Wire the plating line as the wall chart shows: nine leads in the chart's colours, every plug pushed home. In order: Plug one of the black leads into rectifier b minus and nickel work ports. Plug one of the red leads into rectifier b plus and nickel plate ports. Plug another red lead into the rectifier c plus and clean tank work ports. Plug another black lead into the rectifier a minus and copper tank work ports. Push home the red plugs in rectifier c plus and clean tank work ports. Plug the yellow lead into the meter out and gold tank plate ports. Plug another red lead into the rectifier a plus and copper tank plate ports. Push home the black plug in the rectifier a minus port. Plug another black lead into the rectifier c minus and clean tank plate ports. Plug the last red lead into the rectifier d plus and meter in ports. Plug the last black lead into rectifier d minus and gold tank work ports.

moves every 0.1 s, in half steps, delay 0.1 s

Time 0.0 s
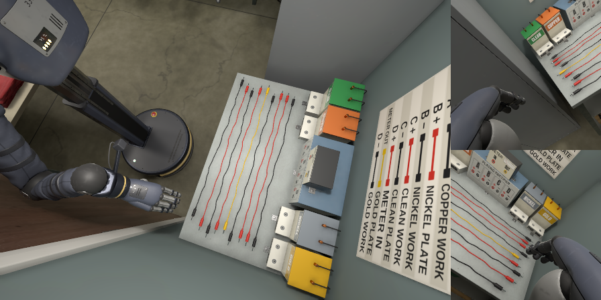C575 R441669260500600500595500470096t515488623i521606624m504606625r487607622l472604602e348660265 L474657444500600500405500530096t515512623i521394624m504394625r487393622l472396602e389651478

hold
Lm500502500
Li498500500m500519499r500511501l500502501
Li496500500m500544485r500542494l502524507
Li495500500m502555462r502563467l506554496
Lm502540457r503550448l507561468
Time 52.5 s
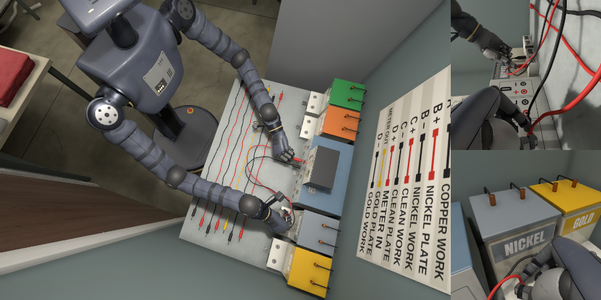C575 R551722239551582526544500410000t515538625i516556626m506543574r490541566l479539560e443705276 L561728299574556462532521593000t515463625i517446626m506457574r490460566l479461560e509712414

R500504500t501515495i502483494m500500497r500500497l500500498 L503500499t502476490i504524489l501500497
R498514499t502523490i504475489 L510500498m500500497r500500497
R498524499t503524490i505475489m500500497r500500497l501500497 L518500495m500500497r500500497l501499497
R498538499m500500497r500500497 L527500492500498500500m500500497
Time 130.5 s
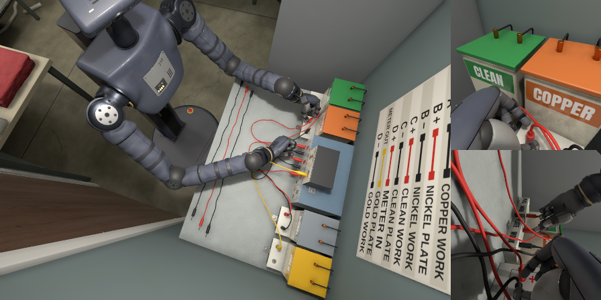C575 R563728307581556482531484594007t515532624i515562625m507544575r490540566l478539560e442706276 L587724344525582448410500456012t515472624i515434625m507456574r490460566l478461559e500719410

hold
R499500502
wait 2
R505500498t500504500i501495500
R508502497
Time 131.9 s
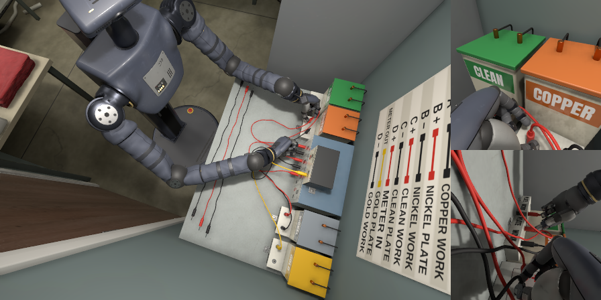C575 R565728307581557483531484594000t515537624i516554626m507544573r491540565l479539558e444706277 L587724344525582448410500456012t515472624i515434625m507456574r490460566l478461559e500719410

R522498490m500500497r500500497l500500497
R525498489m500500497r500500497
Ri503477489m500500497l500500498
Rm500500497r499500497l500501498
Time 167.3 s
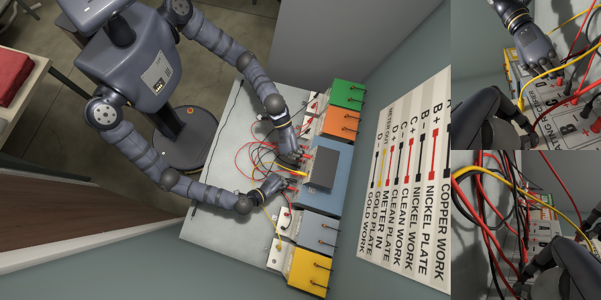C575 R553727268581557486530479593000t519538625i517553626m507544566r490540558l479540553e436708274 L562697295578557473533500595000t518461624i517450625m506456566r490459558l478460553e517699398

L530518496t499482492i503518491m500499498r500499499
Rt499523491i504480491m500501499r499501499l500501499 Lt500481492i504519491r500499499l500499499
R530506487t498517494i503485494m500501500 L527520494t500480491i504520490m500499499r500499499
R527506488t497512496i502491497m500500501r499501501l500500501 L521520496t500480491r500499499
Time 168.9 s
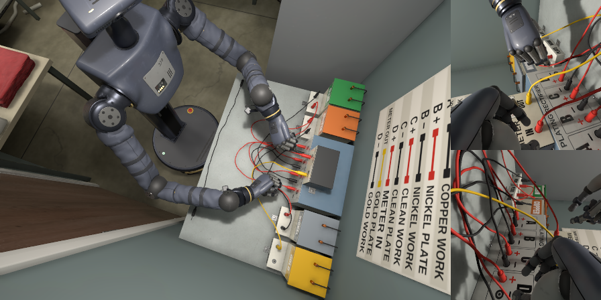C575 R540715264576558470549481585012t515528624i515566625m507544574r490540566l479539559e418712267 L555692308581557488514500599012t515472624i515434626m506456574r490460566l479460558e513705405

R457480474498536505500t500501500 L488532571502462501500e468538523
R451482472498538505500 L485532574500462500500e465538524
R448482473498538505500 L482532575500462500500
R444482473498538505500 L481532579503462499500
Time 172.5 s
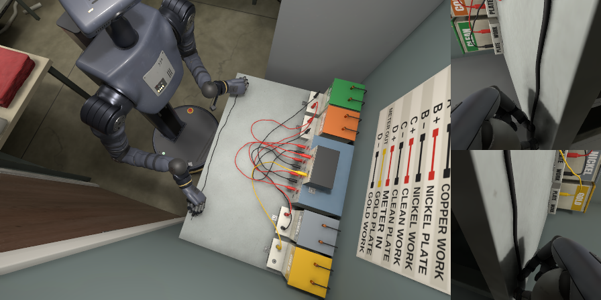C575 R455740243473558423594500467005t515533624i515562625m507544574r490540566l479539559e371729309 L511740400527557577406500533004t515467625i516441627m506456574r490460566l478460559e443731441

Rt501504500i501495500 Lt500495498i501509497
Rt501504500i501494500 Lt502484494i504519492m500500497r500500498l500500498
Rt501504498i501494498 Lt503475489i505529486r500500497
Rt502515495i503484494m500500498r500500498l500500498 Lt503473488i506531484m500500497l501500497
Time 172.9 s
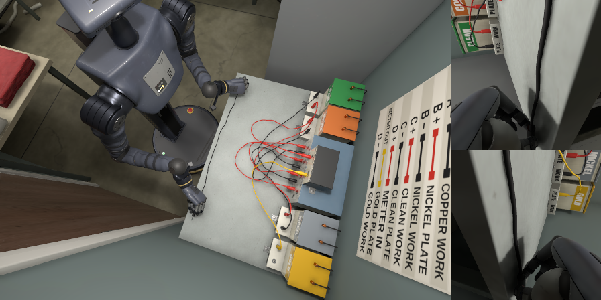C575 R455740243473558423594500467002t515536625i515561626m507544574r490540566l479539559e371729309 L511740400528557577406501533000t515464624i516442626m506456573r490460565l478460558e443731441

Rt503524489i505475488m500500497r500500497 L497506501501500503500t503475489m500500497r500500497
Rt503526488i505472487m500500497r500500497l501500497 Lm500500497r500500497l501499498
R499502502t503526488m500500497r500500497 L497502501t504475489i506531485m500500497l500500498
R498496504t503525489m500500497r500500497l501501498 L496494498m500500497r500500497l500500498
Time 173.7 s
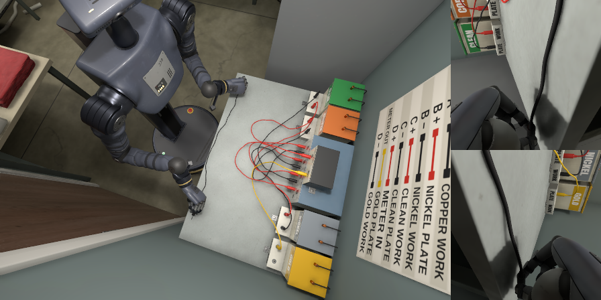C575 R456736244473559424594499466000t515538624i516560625m507544567r490540560l479540554e374730308 L511735398529557577406500535000t515465624i517443626m507456566r491460558l479460553e445732437

R524456484508514482500m500500497l500501498 L519460447500516500500i501515494m500499498e536510457
R530462476510518478500m500500497l500501498e565510485 L521462437500522500500t502487496m500499498l500499499
R534466473512520477500t502513496i502488496m500501498r500501499e564506469 L523466432500526500500r500499499
R534466473513520475500e563500466 L524466430500526500500
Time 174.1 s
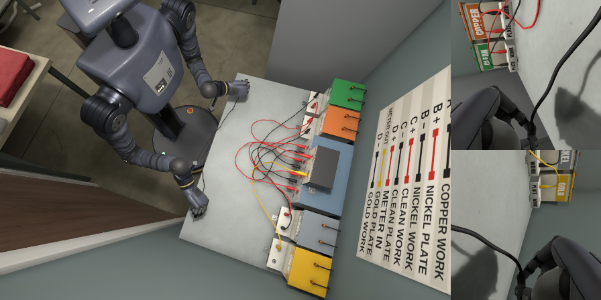C575 R460728241473566430590490457000t515536624i516559625m507544564r490541557l478541552e384732307 L515728388537557573411500545001t515466624i516444626m507455563r490459557l478459551e451734430

R534464473511520474500e561498470 L522466429500526500500
R534464473511520474500r499501499l500501499e558494467 L520468428500526500500t502486496i502514495r500498499
R535464474511520474500e558490467 L518468429500526500500
R536464472511520474500e559488471 L516466428499526502500
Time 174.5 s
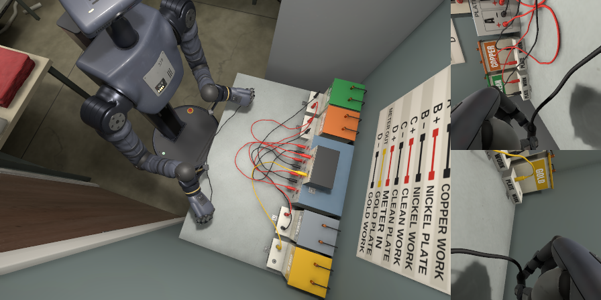C575 R469720235478578442577478440000t515537624i516559625m507545563r490542556l478542551e401731297 L521719370552557564423499564002t515466624i516444626m507455562r490457556l478458551e461734416

R535464474511520474500e556486468 L514466428499526502500
R535464474511520474500e554482467 L514466428498526499500
R536464472511520474500e553480469 L512466427498526499500
R538464473511520474500e548476464 L510466428500526500500e544484458
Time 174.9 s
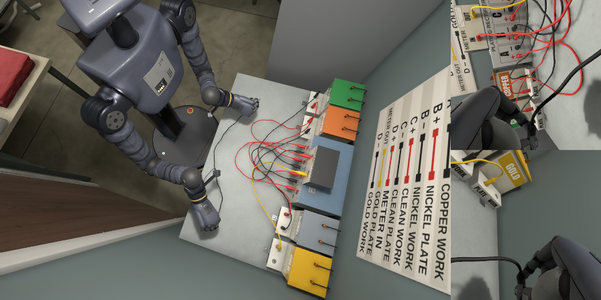C575 R476713230484585451564471429000t515537624i516559625m507545563r490542556l478542551e410729292 L524713355562557554435499576002t515466624i516444626m507455562r490457556l478458551e466733408

R537464475511520474500e551476472 L507468429500526500500e557478464
R537464475510520476500e556476483 L505468428498524499500t502483494i503517493e565474467
R539466476510518476500e547474477 L503470427498526499500t502485495i503516494e558472467
R537472475511518474500e539472476 L501472424500528500500t502482494i503518493e554470467
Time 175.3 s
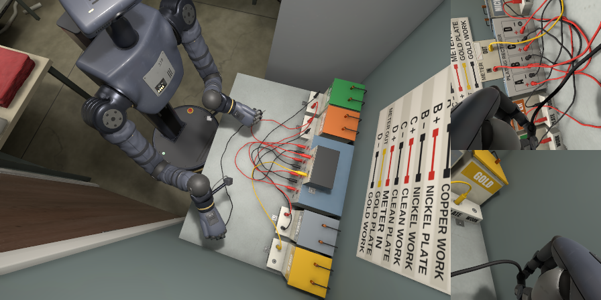C575 R486705224495592461544467417000t515537624i516559625m507545563r490542556l478542551e424722285 L526705337572557540452500588001t515466624i516444626m507455562r490457556l478458551e480727397

R535482474511520474500e534476482 L494478419499528502500t503479492i504521491e551468468
R535496476510518476500e524480484 L486486411499530502500t502482494i503518493e555464474
R536508477510518478500e517486490 L484496408500534500500t503479492i504521491e542468473
R535518476510518478500e515490496 L482502402498534499500t503477491i504524490e539466476
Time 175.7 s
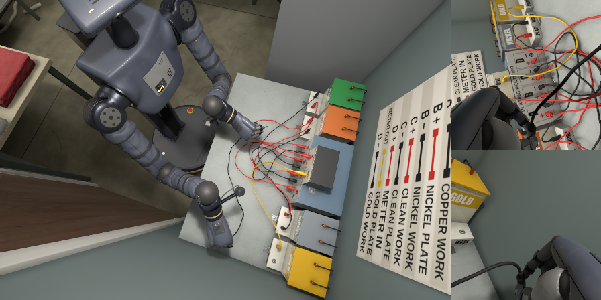C575 R493702220506595468528468410000t515537624i516559625m507545563r490542556l478542551e429718282 L525701320578557526470499595001t515466624i516444626m507455562r490457556l478458551e489721392

R536522478510516478500e511490494 L479504399497534501500t503474490i505526488e544460474
R534522478510516478500e510490493 L479504399499536502500t504472488i505529486e553448473
R535520476508518477500e513490495 L480506400499536502500e549446473
R536522478510518476500e512488492 L485506400497534501500e547442472
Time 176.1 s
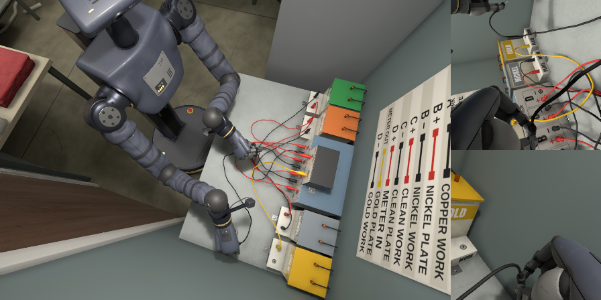C575 R502707214519595474508472404000t515537624i516559625m507545563r490542556l478542551e433715280 L521702295582557503498499600001t515465624i517444626m507455562r490457556l478458551e501709384

R536522478510518476500e513488490 L491510406497532501500e546436474
R535520474510518476500e516486494 L507514418497530501500e538446482
R537522475510518476500e517484492 L529520434499524502500e534452491
R539522476510518476500t502514495i502486495r500501500e517482490 L552528451499518502500e529462499
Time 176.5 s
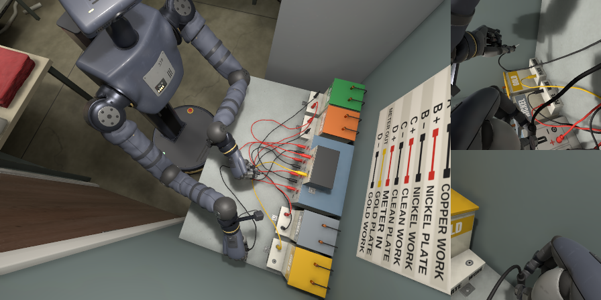C575 R511712209533592478491480402000t515537624i516559625m507545563r490542556l478542551e436712278 L521704275581557485520499598000t515465624i517444626m507455562r490457556l478458551e509696379

R540522474510518476500t502513496i502488496e521480492 L569534462497512501500e518478504
R540520474510518476500e520478489 L576538470498510499500
R537520475510518476500t502515495i502485495e520476489 L575536474498510499500
R532518477510516478500t503518493i503482493e517478490 L567530477500508500500
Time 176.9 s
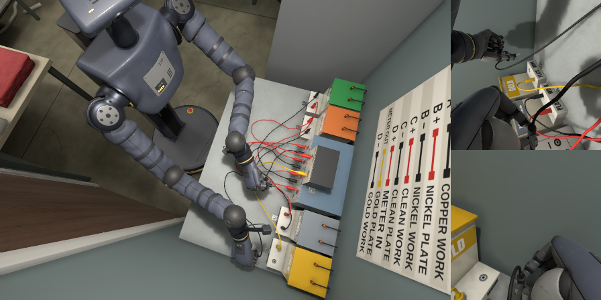C575 R520717203546587480475491404000t515537624i516559625m507545563r490543556l478542550e441707276 L535712267579557478528499596000t515465624i517444626m507455562r490457556l478458551e512692379

R527514483507514484500t503521492i504479492e513480490 L552524481499506502500
R516508488503510488500t503519492i504481492m500500499e507486488 L534518487
R508504492t502512496i502488496e501492492 L520508494498502499500t505475489i505526487
R503500499501502498500e500496496 L507502499t504483494i503518493
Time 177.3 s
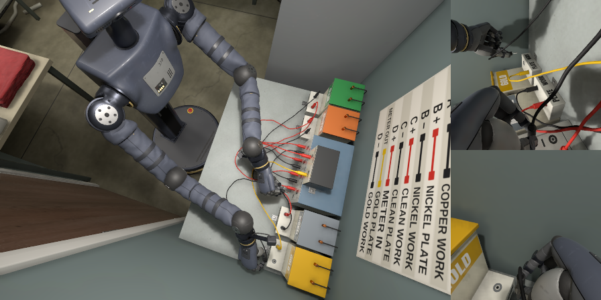C575 R526719200553582479465499406000t515538624i519559626m507545563r490543556l478542550e442704274 L546716263578558475531500595000t515465624i517444626m507455562r490457556l478458551e512689377

Lt503487496i502514495
Rt503512496
hold
hold
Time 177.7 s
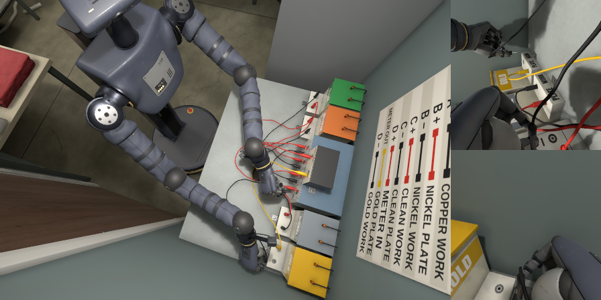C575 R526719200554582479465499406000t515537624i517560626m507545562r490543556l478542550e442703274 L546716263578557474532500595002t517466624i516444626m507455562r490457556l478458551e513690377

R500500500
R503500499 L504498502500502500500
R508500497 L513496506501506503500
R515502496 L521496507501508503500
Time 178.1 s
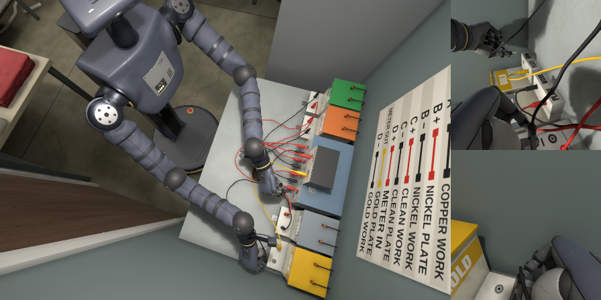C575 R526719199554582479465499406000t515537624i517560626m507545562r490543556l478542550e443703274 L546716263577557473533500594002t517466624i516444626m507455562r490457556l478458551e514689378

R520506494503500499500t501512496i501487495 L525502509501508503500
R522506494 L520510509499506502500
R520504494 L511520505
R518502493 L500528500
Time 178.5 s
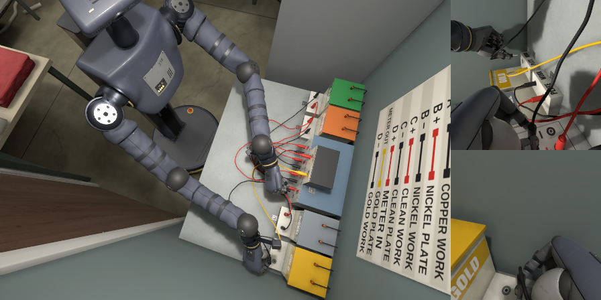C575 R531721198554582481465501406000t515537624i516559625m507545562r490543556l478542550e447699274 L551718265575559470537500593002t517466624i516444626m507455562r490457556l478458551e515688380

R518504493502500501500 L497530497
R518506493 L497530492
R520508494 L496530485t500486496
R516508494 L494526484i503516494e491494481
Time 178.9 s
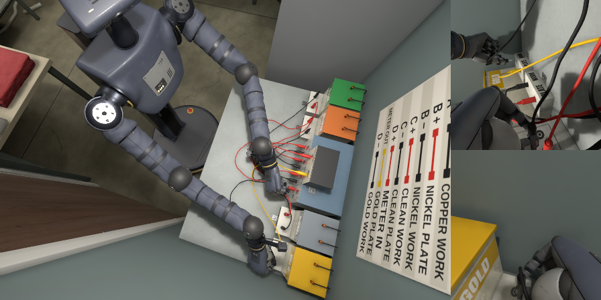C575 R535722196554582481465501406000t514537624i516559625m507545562r490543556l478542550e451693273 L551724263575559470537500593002t517466624i516444626m507455562r490457556l478458551e513690377

R508508497 L496516489e499488487
R502508501 L499506493
L499502497
R500500500 L500500500
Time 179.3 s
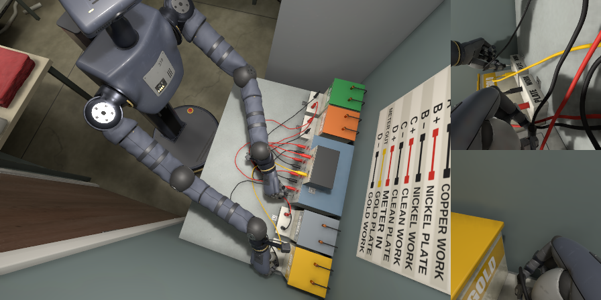C575 R537724196554582481465501406000t514537624i516559625m507545562r490543556l478542550e452692273 L550728261575559470537500593002t516466625i517444626m507455562r490457556l478458551e512689375

hold
hold
R500500500497500501500 L500498500500496500500
R499502502494500499500 L502498501501494498500e501494494
R499506502494500499500 L503500497501494498500e501488492
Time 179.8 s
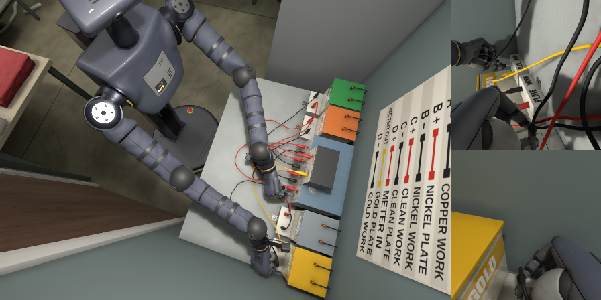C575 R537724196553582481465501406000t514537624i516559625m507545562r490543556l478542550e452692273 L550727261575559471536500593002t516466625i517444626m507455562r490457556l478458551e512689375

R500508500496500500500 L508500497e501486492
R502508501 L508500497500498500500e501488492
R500508500 L507498499e504488495
Rt502514495i502486495
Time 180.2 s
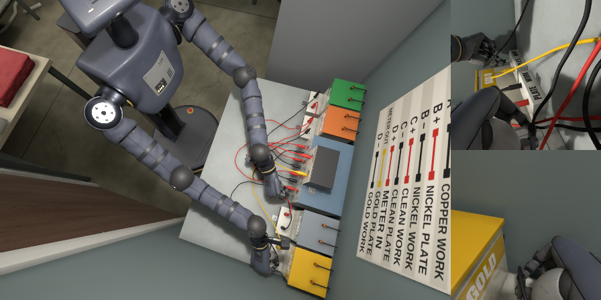C575 R537725196554581478465497406000t515537624i516559625m507545562r490543556l478542550e451693274 L552727261577558473533499594002t516466625i517444626m507455562r490457556l478458551e512686373

Rt502517494i503483494
R500508500t502519493i503480493
Rt503522491i504478491
Rt503526489i505474488
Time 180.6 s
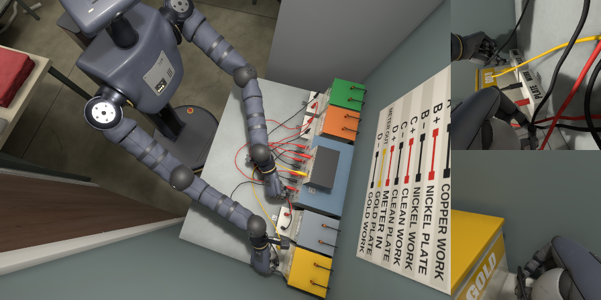C575 R537725196554581478465497406000t515537624i516559625m507545562r490543556l478542550e451693274 L552727261577558473533500594002t516466625i517444626m507455562r490457556l478458551e513685373

R500504500t503527488i505473487
R500498500
R500494500t504527488
R500492500t504524490i503477489
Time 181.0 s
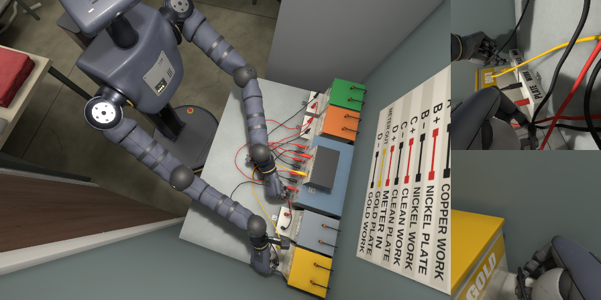C575 R537725196553582478465497406000t514537624i517559625m507545562r490543556l478542550e452693274 L552727260577558473533499594002t516466625i517444626m507455562r490457556l478458551e513685373

R499492502t504516495i502484494
Rt505512496i500488496
Rt504512496
hold
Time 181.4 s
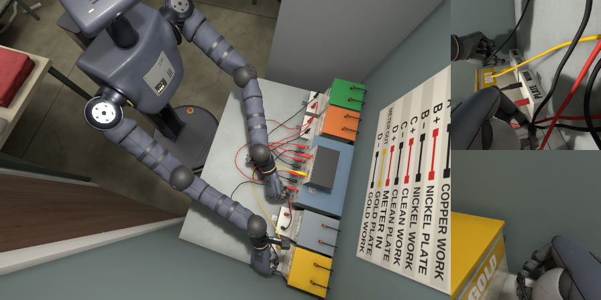C575 R537723196553582478465497406000t512537624i517559626m507545562r490543556l478542550e451693274 L552727260577558473533499594002t516466625i517444626m507455562r490457556l478458551e513685373

hold
R500500500505502498500 L500500500
R498500499511502496500
R500500500511500496500
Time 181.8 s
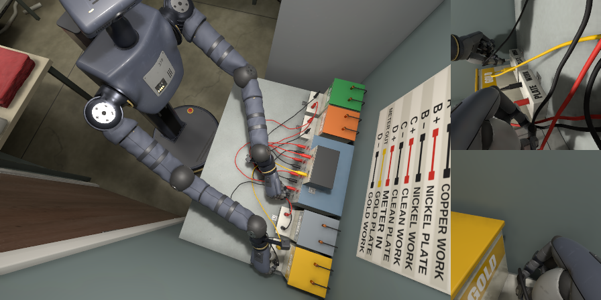C575 R537723196554582480464500407000t513537624i516559626m507545562r490543556l478542550e452693273 L552727260577558473533500594002t516466625i517444626m507455562r490457556l478458551e513685373

R498504499509500500500
R500506500504500500500
R500506500
R500506500
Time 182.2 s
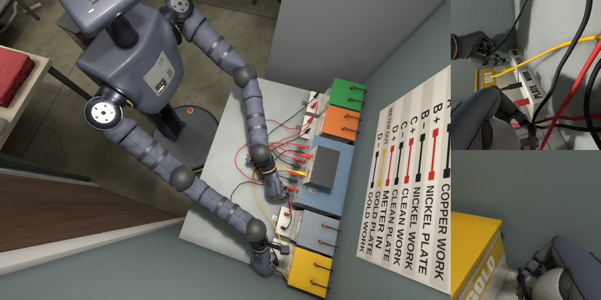C575 R537725196555582484464505407000t513537624i516559626m507545562r490543556l478542550e452692273 L552727260577558473533499594002t516466625i517444626m507455562r490457556l478458551e513685373

R500504500
hold
hold
R499504502 L503500499
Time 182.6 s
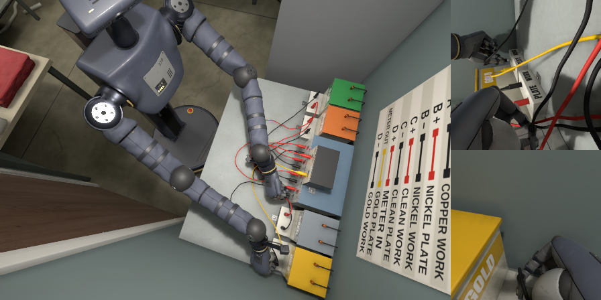C575 R537725196555582484464505407000t513537624i516559626m507545562r490543556l478542550e452692273 L552727260577558473533499594002t516466625i517444626m507455562r490457556l478458551e512685373

R499510502 L508500497e502486495
R500516500 L511500496e504480491
R500522500t503515495i502483494 L516498494t501484495i502517494e501482487
R500528500502500501500t503518493i503481492 L520500494t501481493i503520492e499486488
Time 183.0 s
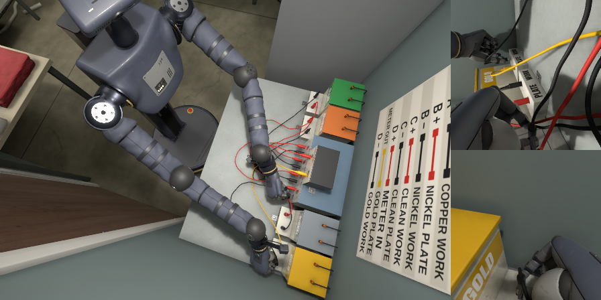C575 R536726196556581483465505407000t514537624i516559626m507545562r490543556l478542550e452692273 L553727260577558473533500594002t516466625i517444626m507455562r490457556l478458551e513682372

R500530500t503521492i504478491 L520502494t501478492i504523490
R500522500t504524490i505476489 L517500496t502475490i505525488
Rt503519493i504481493 Lt501474490i505526488
R503516499t501507498i501494498 L512502499t500481493i503518492m500500502r500501502l500501501
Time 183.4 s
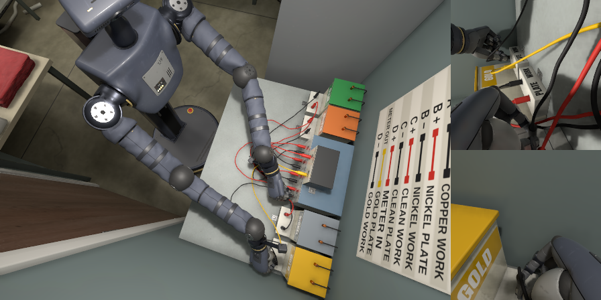C575 R536728196556581483465505407000t514537624i516558625m507545562r490543556l478542550e452692273 L554727259577558473534500594001t517466625i516445626m507455562r490457556l478458551e512681370

R502510501t499499500i499501500 L509502500t499493497i501504497m500501504r500502505l501501503
R502504501t499498500i498502500 L506502501t498501499i499494499m500501510r500504507l501503506
R503498499499500502500t499497500i499502500 L499502502t498502500i499493500m500501506r500502507l501502507
R503480499495500502500 L483504508i499493500
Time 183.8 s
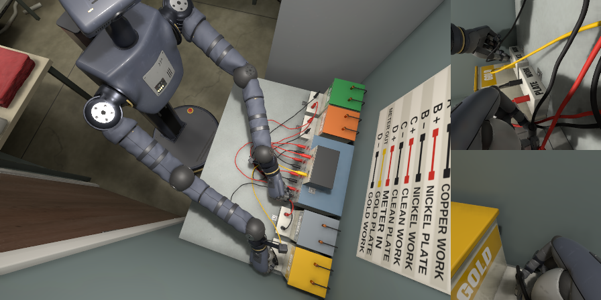C575 R536729196555582484465506407003t514536624i516561626m507545562r490543556l478542550e452693273 L555727259577558473533499594002t517467624i516443625m507456567r490459560l479460554e513681371

R500464500493500501500 L468502514500498500500t498501500m500500502r500499503e508514521
R500464500493500501500 L467502516i500499500r500500502l500500501e509512519
R499474497495500502500t501498500m500499505r500498503l500498504 L475502511498498499500t500501500e504510515
R501486498m500499504r500497504l500499503 L489502506t501500500m499500502
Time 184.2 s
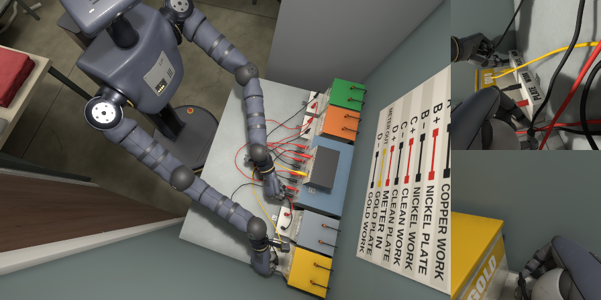C575 R537723196554582480465501406005t514534624i515562626m507545562r490543556l478542551e452692273 L549728262577558474532500595007t514469624i515437625m507456572r490460566l479461559e514684375

Rm499499507r500498506l501498505
Rm499500504l501499502
Rl500500502 Lm500500501
Rm500500502r500500502l500500502
